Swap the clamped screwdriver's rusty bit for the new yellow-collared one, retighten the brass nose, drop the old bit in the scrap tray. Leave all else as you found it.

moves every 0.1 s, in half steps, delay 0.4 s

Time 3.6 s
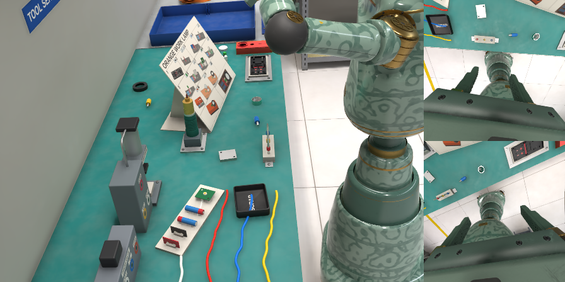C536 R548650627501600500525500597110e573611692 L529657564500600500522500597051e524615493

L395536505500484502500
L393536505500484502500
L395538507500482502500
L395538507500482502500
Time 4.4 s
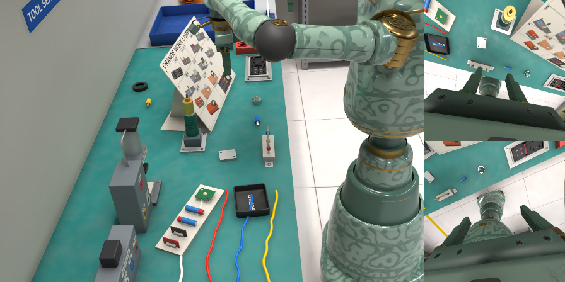C536 R548650627501600500525500597110e573611692 L489671567501600500500500600051e519622500

L437538505500484502500
L462534503500486502500
L482522503502490502500
L492510501
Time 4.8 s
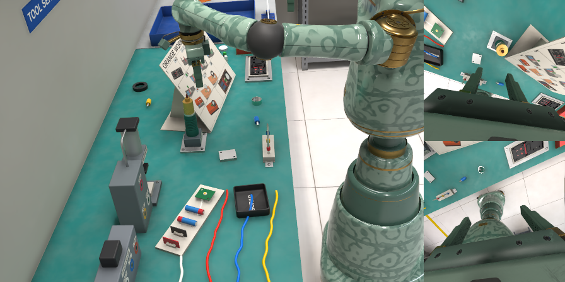C536 R548650627501600500525500597110e573611692 L464680568501600500485501599051e515628517

L498502502500498502500
hold
hold
L502500500
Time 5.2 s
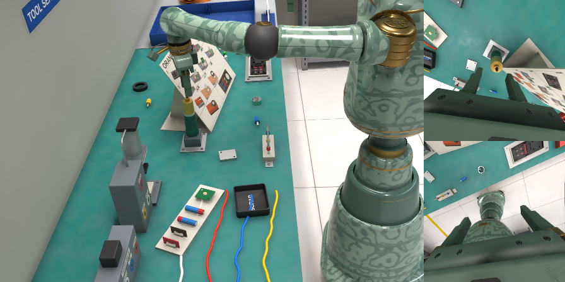C536 R548650627501600500525500597110e573611692 L459686569501600500478500598051e514632522

hold
hold
hold
hold
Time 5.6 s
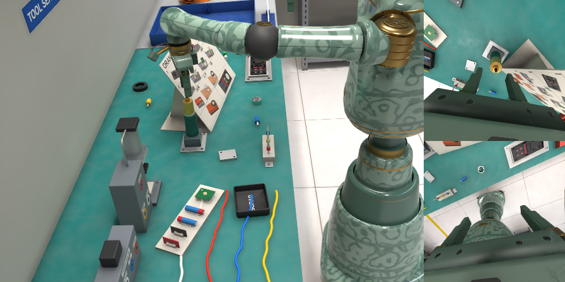C536 R548650627501600500525500597110e573611692 L459686569500600500477500597051e514632522

hold
L502498500
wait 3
L500502500500502500500
L500512500500504500500
L500532504500506500500
L500548506500508500500
L500558504500510500500
L500554500500508500500
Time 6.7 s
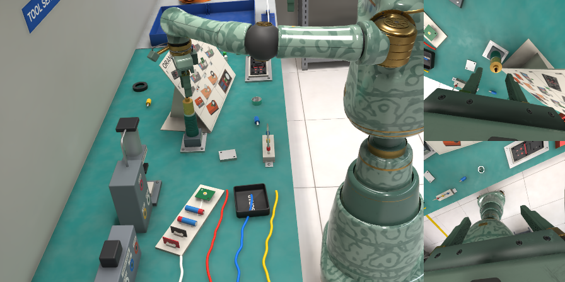C536 R548650627501600500525500597110e573611692 L459686569500600500478500598051e514632522

L502538498500506500500
L502520500
L500506500
hold
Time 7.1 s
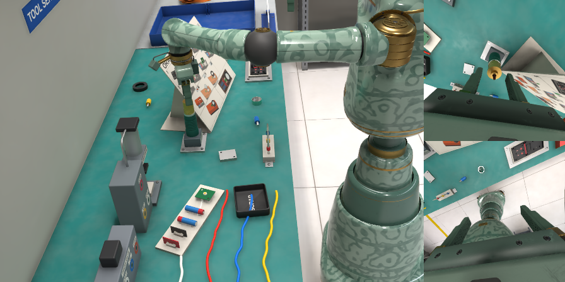C536 R548650627501600500525500597110e573611692 L458697570500600500485500599051e514639524

hold
hold
hold
L500502500
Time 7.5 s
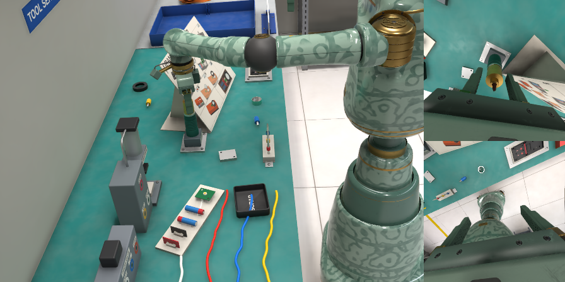C536 R548650627501600500525500597110e573611692 L458701570500600500486500599051e514640524

L500506500500500500460
L500504500500500500460
L500500500500500500464
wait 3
L500500500500474502500
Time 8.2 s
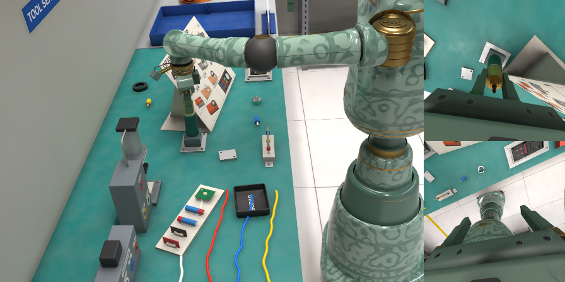C536 R548650627501600500525500597110e573611692 L458702570500600500486500599030e514641524

L500500500500444502500
L500500500500418500500e500512498
L500500498498400500500
L500500498498390502500
L500500498498388502500
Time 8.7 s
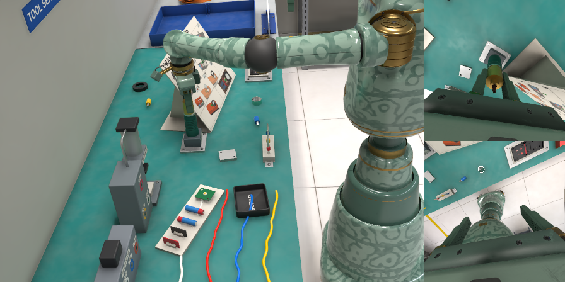C536 R548650627501600500525500597110e573611692 L458702570500600500467500594030e514641524

L500500498498388500500
L500500498498390500500
L500500498498390500500
L500500498498390500500
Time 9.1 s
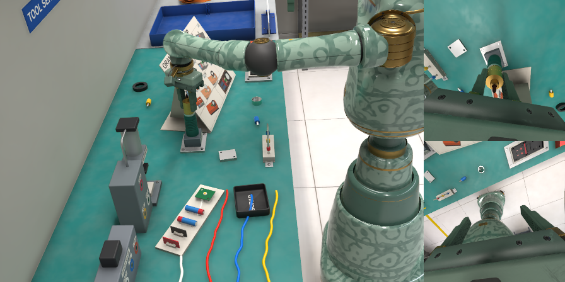C536 R548650627501600500525500597110e573611692 L458702570500600501410500543030e514643523

L502500498498388500500
L502500498498390500500e502514502
L502500498498388500500
L502500498498390500500
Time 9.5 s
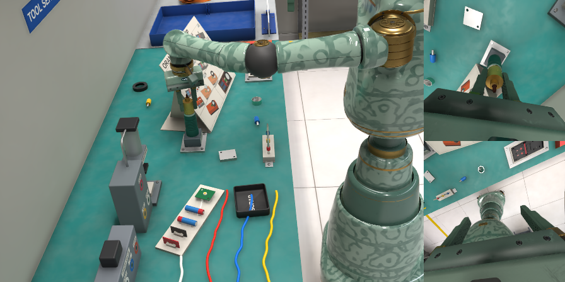C536 R548650627501600500525500597110e573611692 L458702570500600501408500462030e514644523

L502500498498388500500
L502500498498390500500
L502500498498390500500
L502500498498390500500
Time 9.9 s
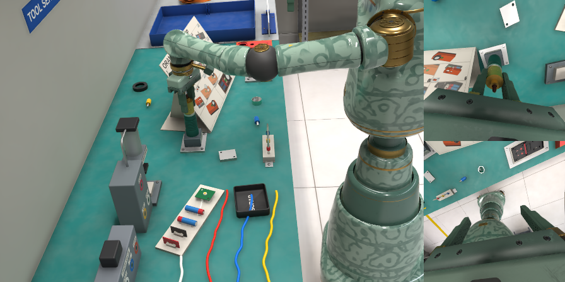C536 R548650627501600500525500597110e573611692 L458702570500600501467501406030e514647523

L502500498498390498500
L502500498498390498500
L502500500498390500500
L502500500498390500500
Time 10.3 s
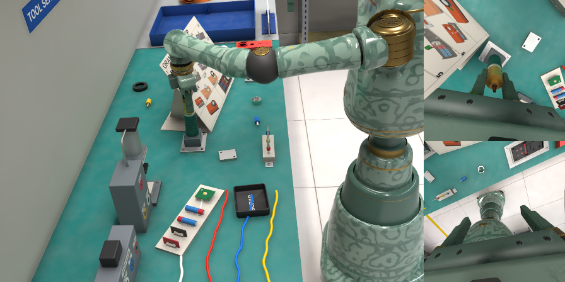C536 R548650627501600500525500597110e573611692 L458702570499600501547501412030e514649523

L502500500498390500500e500500504
L502500500498392500500
L502500500498390500500e500498504
L502500500500390500500
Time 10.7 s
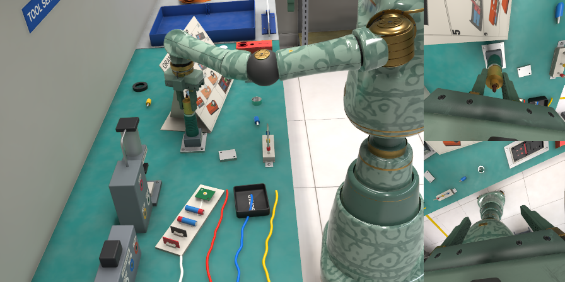C536 R548650627501600500525500597110e573611692 L458702570499600500597501476030e515651524

L502500500500390500500
L500500500500394500500
L500500500500410500500
L500500500498432500500
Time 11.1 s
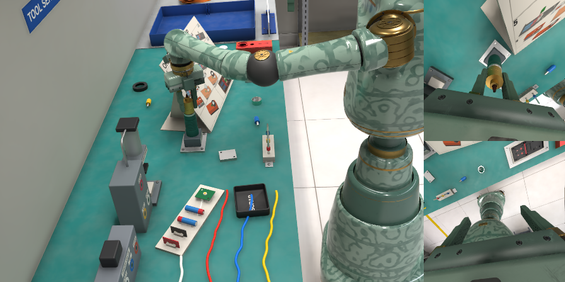C536 R548650627501600500525500597110e573611692 L458702570500600500588500547030e514651524

L500502500500460500500
hold
hold
hold
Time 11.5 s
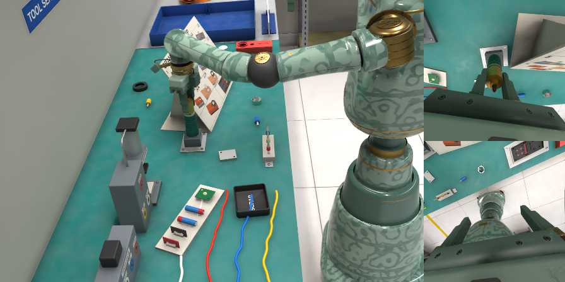C536 R548650627501600500525500597110e573611692 L458702570500600500530500595030e515653524

L500502500498506500517
L500502500500512500500
L500500500500530500500
L502498498500550500500
L502498498500576500500
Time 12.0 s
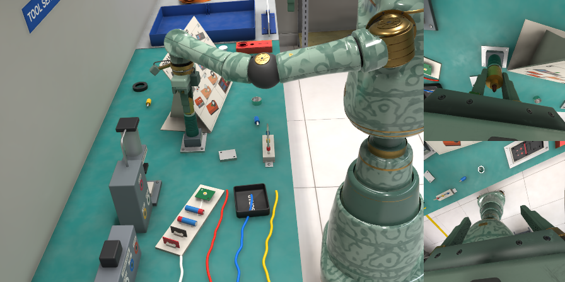C536 R548650627501600500525500597110e573611692 L458702570500600500524500597030e515653525

L500498500500600500500
L500498500500608498500
L502498500500610498500
L502498500500608500500
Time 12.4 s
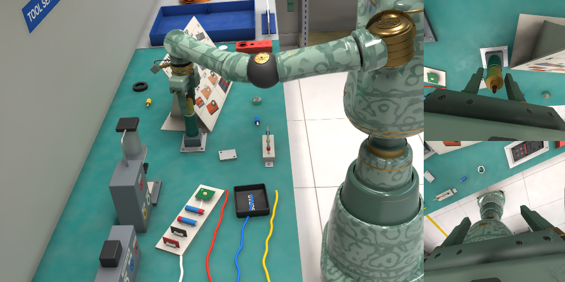C536 R548650627501600500525500597110e573611692 L458702570500600500545500589047e515652524

L500500500500610500500
L500498500500610500500
L502498500500610500500
L502498500500608498500
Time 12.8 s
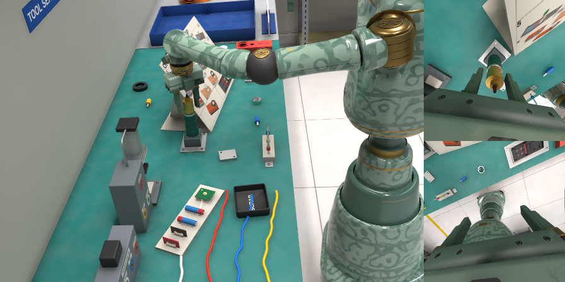C536 R548650627501600500525500597110e573611692 L458702570500600500598500521047e514649524

L500498500502610498500
L500500500502610500500
L500500498500608500500
L502498500500608500500
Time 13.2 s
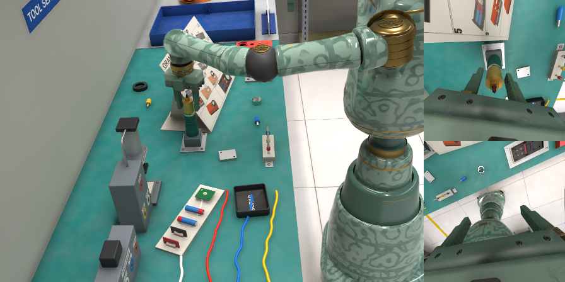C536 R548650627501600500525500597110e573611692 L458702570500600500587500451047e514647523

L502498500500610500500
L500498498500610500500
L500498500500610498500
L500498500500608498500
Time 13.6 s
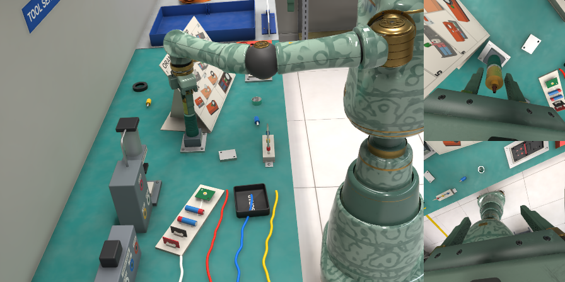C536 R548650627501600500525500597110e573611692 L458702570500600500512500401047e514644523

L502500500500608500500
L502498500502608500500
L500498500502610498500e500500502
L500498500500610498500
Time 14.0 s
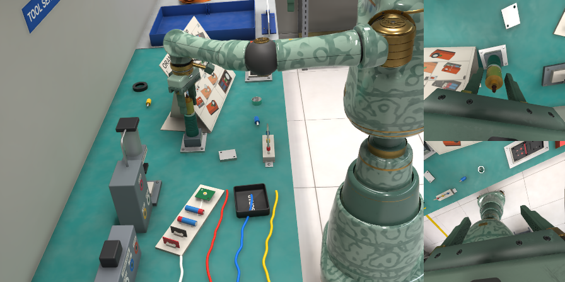C536 R548650627501600500525500597110e573611692 L458702570500600500434500424047e514642524

L502500500500612500500
L502498500500610500500
L502500498500610500500
L500500500500610500500
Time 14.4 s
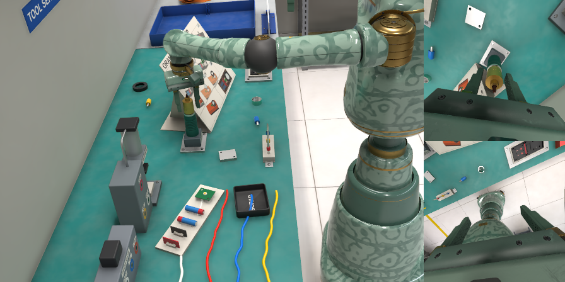C536 R548650627501600500525500597110e573611692 L458702570500600500400500497047e514641524

L500498500500606498500
L500498500500588498500
L502498500500564500460
L502498500500538500460
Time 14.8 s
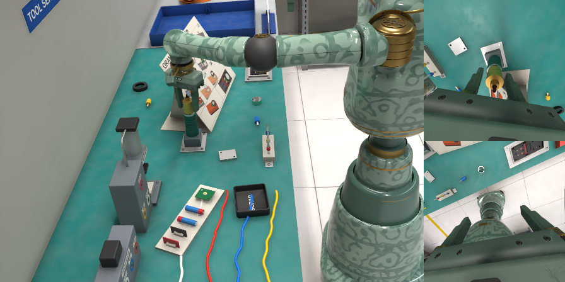C536 R548650627501600500525500597110e573611692 L458702570500600500430500572047e514639524

L502498500500512500465
L500500500500480500500
L500498500500448500500
L500498500500418500500
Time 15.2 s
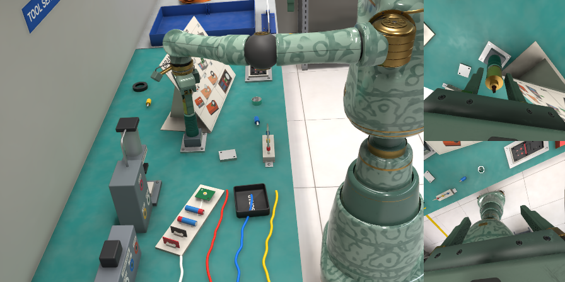C536 R548650627501600500525500597110e573611692 L458702570500600500479500598035e514639524

L500498500500400500500
L500498500500392502500
L500498500500390502500
L500498500500390502500e500512496
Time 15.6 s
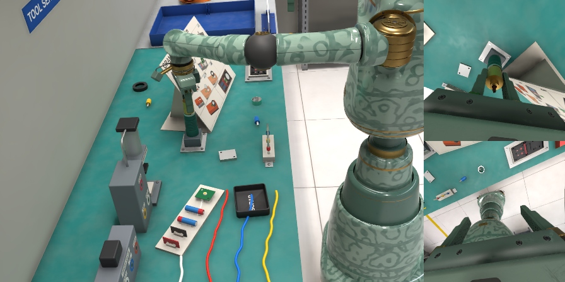C536 R548650627501600500525500597110e573611692 L458702570500600500459500591031e514639524

L500498500500388502500
L500498500500390502500
L500498500498390502500
L500498500498392502500
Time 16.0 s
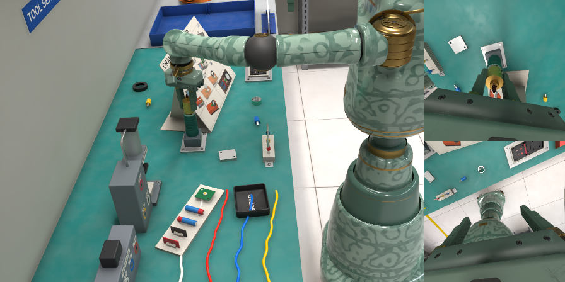C536 R548650627501600500525500597110e573611692 L458702570500600500410500543031e514640524

L500498500498392502500
L500498498498390502500
L500498498498390500500
L500498498498388500500
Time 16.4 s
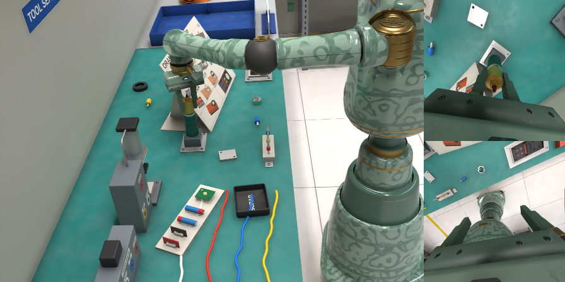C536 R548650627501600500525500597110e573611692 L458702570500600500412501452031e514642524

L500498498498390500500
L500498498498390500500
L502498498498392500500
L502498498498388500500e498514504
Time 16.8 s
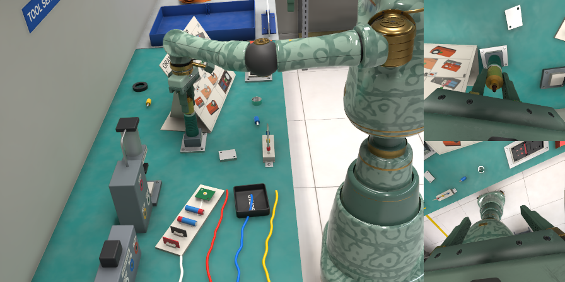C536 R548650627501600500525500597110e573611692 L458702570500600501476501403031e514644523

L502498498498388500500
L502498498498390500500
L502498498498390500500
L502498498498390500500
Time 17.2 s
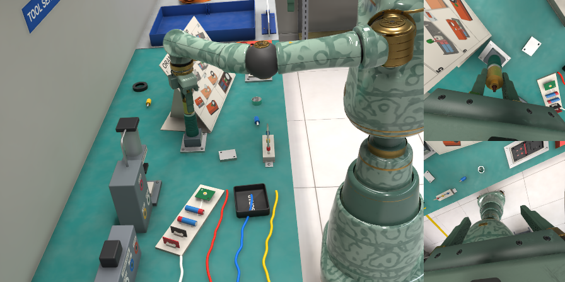C536 R548650627501600500525500597110e573611692 L458702570500600501556501417031e514646523

L502498498498390500500
L502498498498390500500
L502498498498390500500
L502498498498390500500
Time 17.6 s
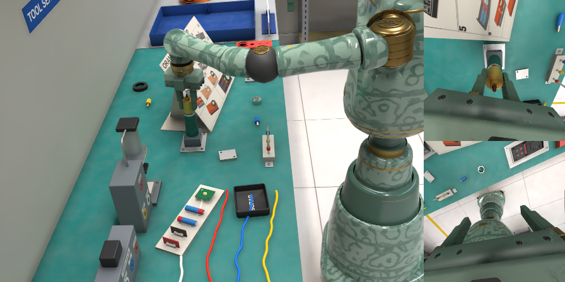C536 R548650627501600500525500597110e573611692 L458701570500600501597501476031e514648523

L502498498498392500500
L502498498498410500500
L502498498498432500500
L502498498498462500500
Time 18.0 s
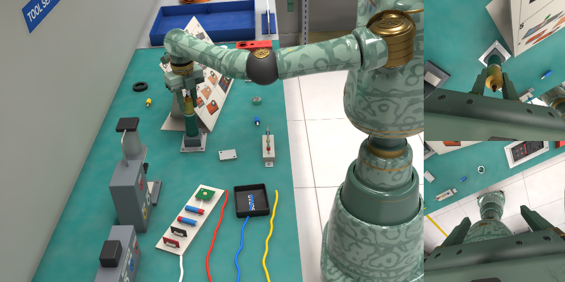C536 R548650627501600500525500597110e573611692 L458701570499600500577500564031e514650523

hold
hold
L502498498498504500516
L502498498498510500500
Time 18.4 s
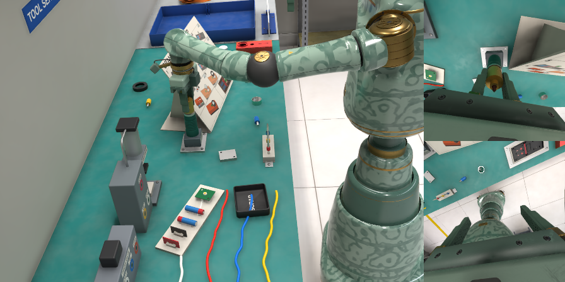C536 R548650627501600500525500597110e573611692 L458701570500600500530500595031e515651524

L502498500500528498500
L500498500500550498500
L500498500500578500500
L502498500500600500500
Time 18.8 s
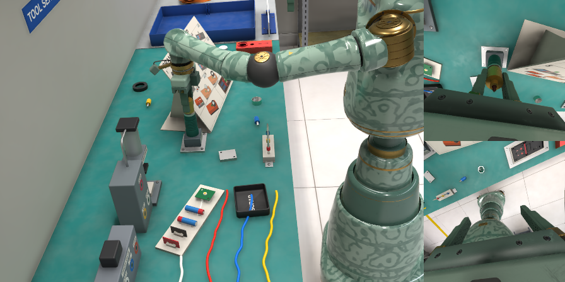C536 R548650627501600500525500597110e573611692 L458701570500600500527500596047e515651524

L502498500500606500500
L502500500500610500500e498496500
L500500500500610500500
L500498500500610500500
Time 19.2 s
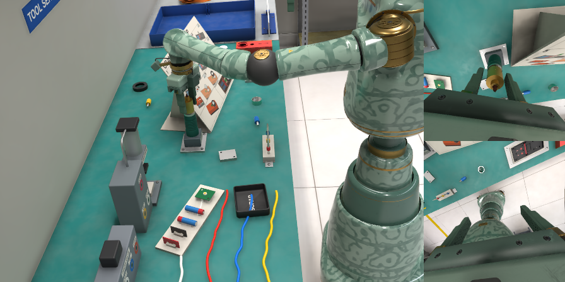C536 R548650627501600500525500597110e573611692 L458701570500600500567500574047e514649524

L500498500500608498500
L502498500500608498500
L502498500500610500500
L500498498500610500500
